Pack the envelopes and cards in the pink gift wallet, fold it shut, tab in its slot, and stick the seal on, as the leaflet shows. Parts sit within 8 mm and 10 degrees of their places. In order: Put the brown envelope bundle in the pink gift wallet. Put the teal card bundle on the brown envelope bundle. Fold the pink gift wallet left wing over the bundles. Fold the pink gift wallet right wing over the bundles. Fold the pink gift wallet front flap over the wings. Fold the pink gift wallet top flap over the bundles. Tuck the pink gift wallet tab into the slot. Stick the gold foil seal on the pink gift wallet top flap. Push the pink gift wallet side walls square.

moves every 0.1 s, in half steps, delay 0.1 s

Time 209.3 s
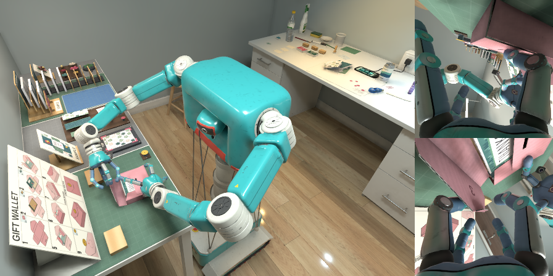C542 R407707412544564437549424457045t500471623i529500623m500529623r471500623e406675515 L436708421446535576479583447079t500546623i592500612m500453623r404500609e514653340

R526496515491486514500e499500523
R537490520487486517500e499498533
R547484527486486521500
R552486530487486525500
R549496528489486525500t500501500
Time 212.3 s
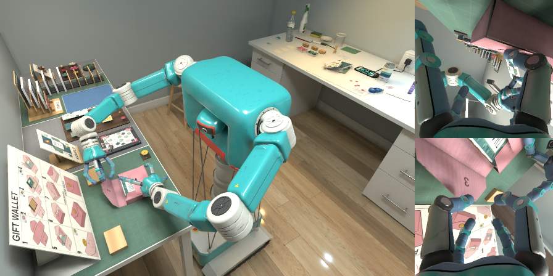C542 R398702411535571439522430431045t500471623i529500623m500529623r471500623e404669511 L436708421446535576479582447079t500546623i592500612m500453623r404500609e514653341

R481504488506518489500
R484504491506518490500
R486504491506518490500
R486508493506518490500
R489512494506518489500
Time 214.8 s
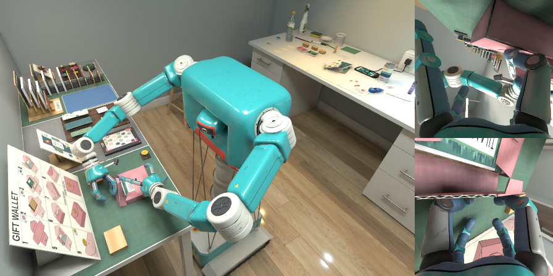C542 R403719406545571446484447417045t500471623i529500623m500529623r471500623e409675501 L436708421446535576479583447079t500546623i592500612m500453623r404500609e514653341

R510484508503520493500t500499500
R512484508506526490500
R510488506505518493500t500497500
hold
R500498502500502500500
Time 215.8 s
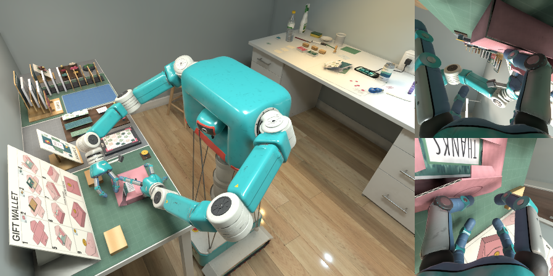C542 R405716407540571442469451419045t500471623i530500623m500529623r471500623e408676507 L436708421446535577479583447079t500546623i592500612m500453623r404500609e514653341

R500498502498496502500
R500500500493488506500
R500500500489482506500
R500502502489482506500
R498502502490482508500t500496502
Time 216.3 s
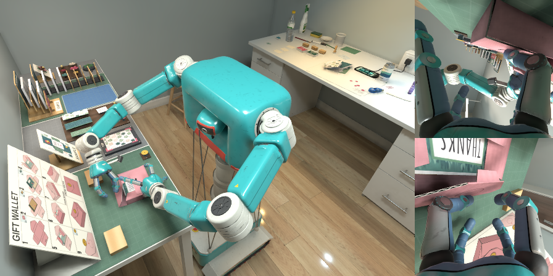C542 R405716407543569442478445419045t500471623i530500623m500529623r471500623e408677506 L436708421446535576479583447079t500546623i592500612m500453623r404500609e514653341

R498504500488480511500
R498504500488480511500
R498504500488482509500
R496506501486480509500t500495500i501500500m500502500r498500500
R496506501482474510500i502500500
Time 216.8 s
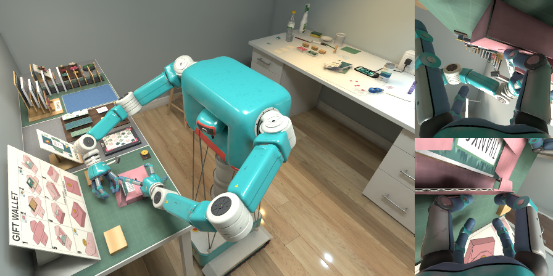C542 R404718407547567442498435424047t500469624i530500623m500529623r471500623e410678504 L436708421446535576479582447079t500546623i592500612m500453623r404500609e514653341

R498504500484476510500t500494499i505500500m500504500r496500500
R500500500490484508500t500496499i505500500
R502498500493492508500t500495500i507500500m500505500r495500500e496496501
R504498501497496505500t500495500i507500500
R504498501498498502500i507500500
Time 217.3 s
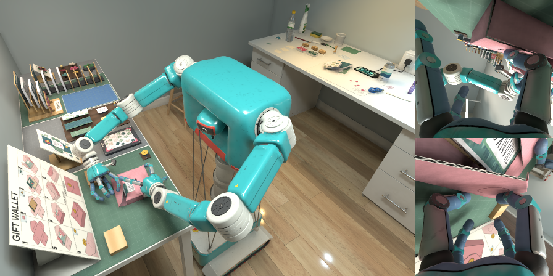C542 R404719407551564443514428432056t500465623i534500623m500534623r466500623e410678502 L436708421446535576479582447079t500546623i592500612m500453623r404500609e514653340

R502498502498498502500t500495501i506500500
Rt500495501
hold
hold
R504500501503504495500i502500500
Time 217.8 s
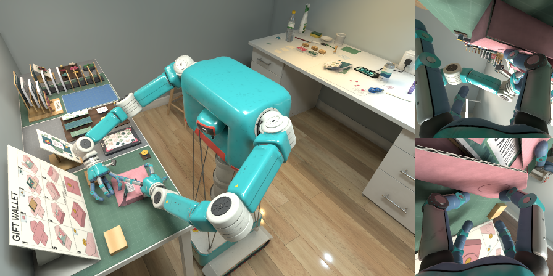C542 R404718407551564443516427433059t500464623i538500623m500536623r464500623e410678502 L436708421446535576479582447079t500546623i592500612m500453623r404500609e514653340

R507500503507508492500
R507496503i500500501
R507492503
R509488504 Lt500509500
R510488506500500500500i499500500
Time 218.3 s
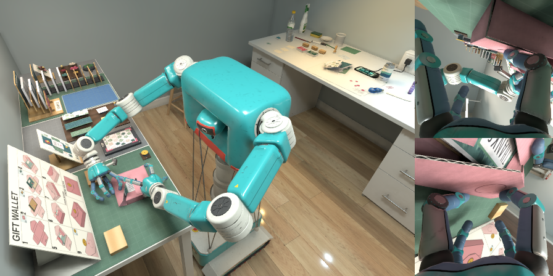C542 R405718408551564443512429431060t500463623i538500623m500536623r464500623e409678504 L436708421446535577479583447079t500546623i592500612m500453623r404500609e514653340

R512490508497498503500
R514490509497498505500t500498501i499500500
R512494508498500502500i499500500
R507498505500500500500
R505498503t500498500i499500500
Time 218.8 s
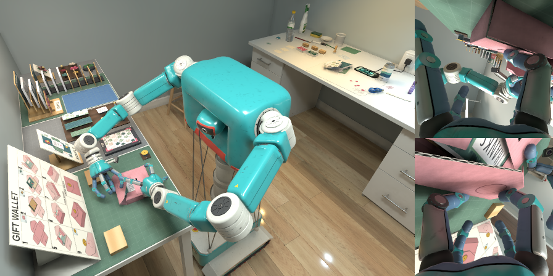C542 R406716409549564442515427433060t500463624i537500623m500536623r464500623e409678507 L437708421446535577479583447079t500546623i592500612m500453623r404500609e514653340

Rt500498500
R507498503
R508496507497500505500
R511492512494500511500
R516490517489500517500
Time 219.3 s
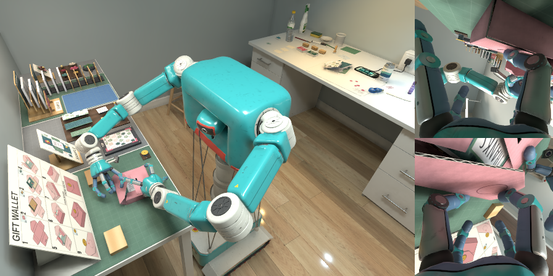C542 R407715410548565441518427434059t500464623i536500623m500536623r464500623e409679509 L437708421446535577479583448079t500546623i592500612m500453623r404500609e514653340

R519490520488498521500
R519492520489498525500
R518494518489500525500t500499500
R516496517491500523500
R512496516493502522500
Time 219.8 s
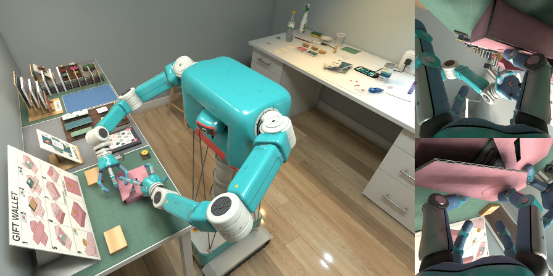C542 R411713414535567434534426442060t500463623i536500623m500536623r464500623e408680520 L437708421446535577479583448079t500546623i592500612m500453623r404500609e514653340

R511496512494504520500
R510498510494504518500
R506498507496502511500
R502498502
Rt500501500
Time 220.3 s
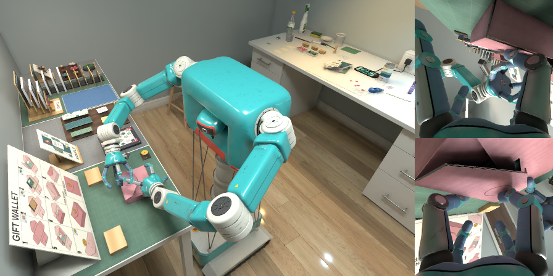C542 R413713416523568430544429445060t500463623i536500623m500536623r464500623e409680525 L437708421446535577479583447079t500546623i593500612m500453623r404500609e514653340

hold
hold
R500498500498498502500
R500500500499496506500
R500500500498496509500
R500498500497494507500
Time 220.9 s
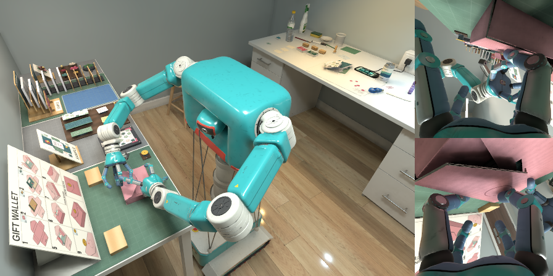C542 R412713416522568431547430446059t500464623i536500623m500536623r464500623e408680525 L437708421446535577479583447079t500546623i593500612m500453623r404500609e514653340

R500498502499496504500i501500500
Li503500497
R500498500 Lt500510500
hold
Ri502500500
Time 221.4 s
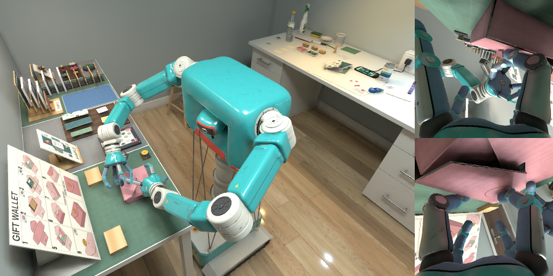C542 R412713416522568430550431448059t500464623i536500623m500536623r464500623e408680525 L437708421446535577479583447079t500546623i592500612m500453623r404500609e514653340

Li505500495
R502498502498498502500
R502500502497492507500 Lt500509500
R505500503496488511500 Li503500497
R505500503497488513500 Li503500497
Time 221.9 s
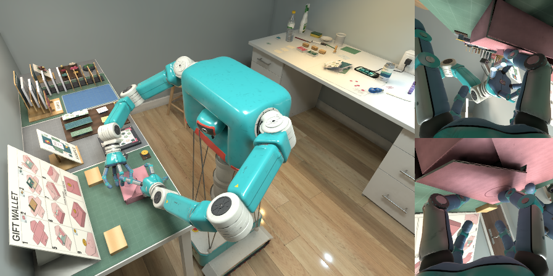C542 R413714416522568430556432452059t500464623i536500623m500536623r464500623e408680525 L437708421446535577479583447079t500546623i593500611m500453623r404500609e514653340

R505500505497488513500
R505500505495488513500
R503500503496488511500
R503500503498490509500
R503502503497494507500
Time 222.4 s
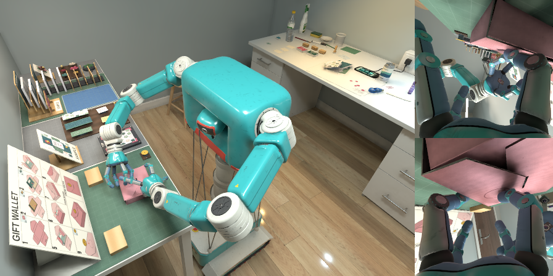C542 R414714417522568430567438461059t500464623i535500623m500536623r464500623e408679526 L437708421446535577479583447079t500546623i593500612m500453623r404500609e514653340

R500502502499496504500
R498500500502502500500
R496500499505508493500i503500501
R495498497503514487500i503500501e497496497
R495496495505516485500i503500501
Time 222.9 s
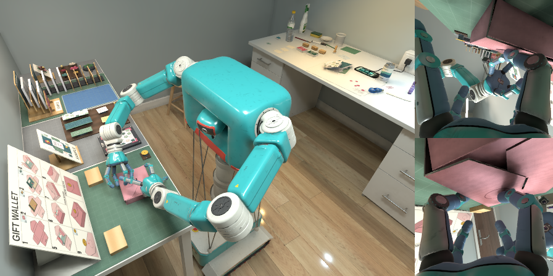C542 R414714417522568430564436457059t500464623i536500623m500536623r464500623e408679526 L437708421446535577479583447079t500546623i593500612m500453623r404500609e514653340

R495496495505516485500
R495494495504516483500i501500500
R493496497505514485500i499500500
hold
hold
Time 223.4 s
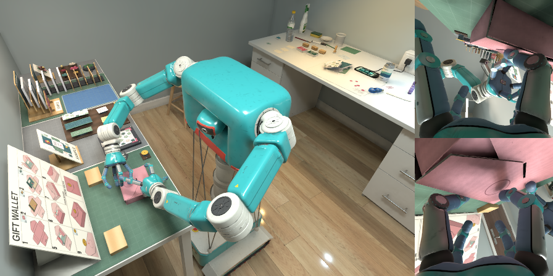C542 R412714416522568431549431447059t500464623i537500624m500536623r464500623e408679525 L437708421446535577479583447079t500546623i593500612m500453623r404500609e514653340

hold
R496486499
R492474502500502500500 Lt500508500
R490464512499502496500
R493460526500502492500
R503458540500502490500
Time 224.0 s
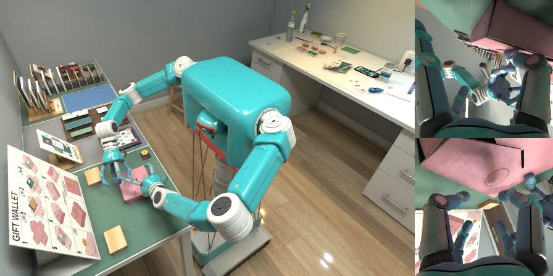C542 R410708417523568430547430447059t500464623i537500624m500536623r464500623e406676528 L437708421446535577479583447079t500546623i593500612m500453623r404500609e514653340

R513460550500502490500
R520460555502502489500
R523460558502502489500
R523460558500500490500 Lt500509499
R522462555500500490500
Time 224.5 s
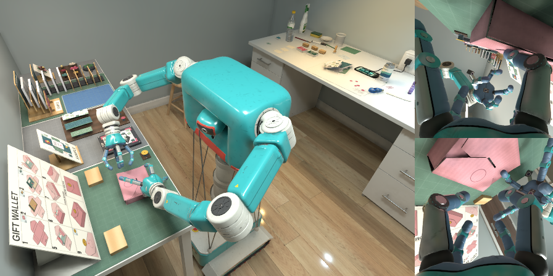C542 R415698432528566430539426446059t500464623i537500624m500536623r464500623e407671542 L436708421446535577479583447079t500546623i593500612m500453623r404500609e514653340

R516478533
R506492511500500498500
hold
Lt500508500
hold
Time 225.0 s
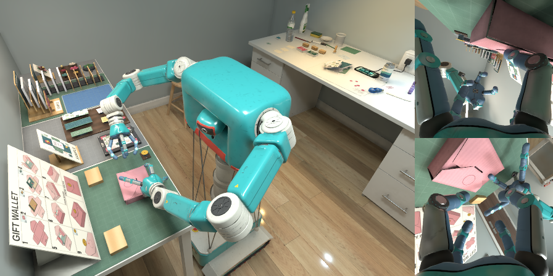C542 R417694437530565430537424446059t500464623i537500624m500536623r464500623e408669546 L436708421446535577479583448079t500546622i593500612m500453623r404500609e514653341

Rt500495501i508500501m500505501r491500501
Rt500484503i521500502m500517503r474500501
Rt500473502i545500494m500529502r456500495 Lt500509501
Rt500470499i546500488m500531499r449500484
Rt500479497i537500484m500522497r464500484
Rt500488497i518500490m500511497r482500489
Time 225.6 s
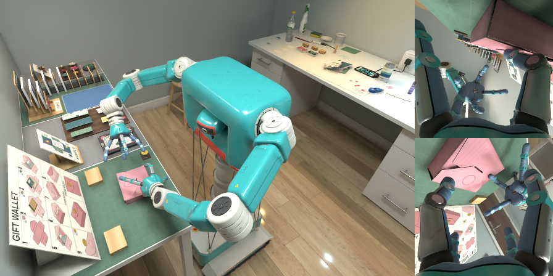C542 R417694437530565430537424446125t500431625i585500616m500569625r411500614e408669546 L437708421446535577479583447079t500546623i593500612m500453623r404500609e514653340

Ri511500492r493500494
Rt500499499
R500498502t500502500m500499500 L502502500
R503498512t500505502i500500499m500493502r499500499 L504496501
R507498523500500498500t500504500i501500499m500497500r497500497 L508490498
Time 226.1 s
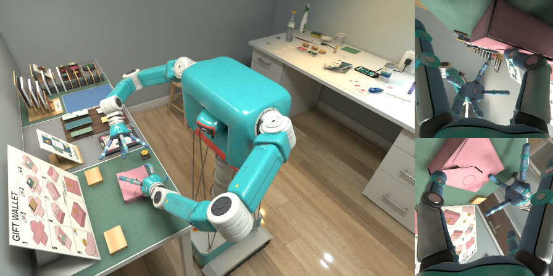C542 R417694438530565430537424446126t500429624i595500610m500571624r407500611e408669547 L437707421446535576479582447081t500547624i593500611m500453623r404500609e514653340

R508498529t500504499m500497499r497500497 L507488496509492494500t500507499
R508498529t500502500i502500498m500497501r497500498 L507490496516484490500t500504499
R508498527502500500500t500501499m500500499r497500497 L507492496520482489500t500502499
R508500527502502498500t500501500m500499500 L507492496520480489500t500500499
R508500529t500505501i501500499m500492501r500500499 L505492497520480489500t500499500
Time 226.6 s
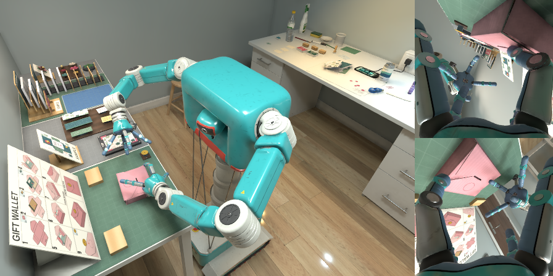C542 R419694446531565430535424445120t500433623i594500611m500567624r405500610e411667555 L438705420439530573492590457085t500552623i593500611m500453623r404500609e521660338

R508498529t500504500i503500498m500497499r499500499 L505494497520480489500t500498500
R510498528t500504500m500498499 L507494496520480489500t500496501
R508500527502500498500m500499498 L507494496519482492500
R508500527t500502499m500497499 L503504497511488495500t500497500
R508500529t500506500m500496500 L502514502
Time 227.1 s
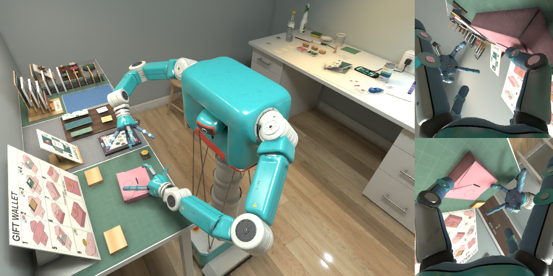C542 R421695453531565430534424445109t500439623i596500609m500561623r404500608e414664562 L439705418430524567506596472081t500548623i593500611m500453623r404500609e531673339

R508498529t500503500m500494500 L500510502t500499500
R508498529500500498500t500506500m500494500
R508500527t500507500m500495500
R508498527t500506500m500494500
R508500527502500500500t500506500m500494500 Lt500503500
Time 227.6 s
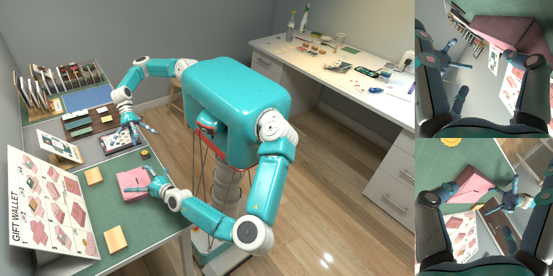C542 R423695461532564430533423445093t500448623i596500608m500554623r404500608e418661569 L439706418430524567506596472078t500545623i593500611m500453623r404500609e531674339

R508500527502500498500t500503500m500494500
R508502525t500505500m500494500 Lt500504500
R505502523t500499500i499500501m500494500
R505504521t500504500i496500503m500488500r503500503 Lt500505500
R504506520502500498500i501500500m500495500r499500500
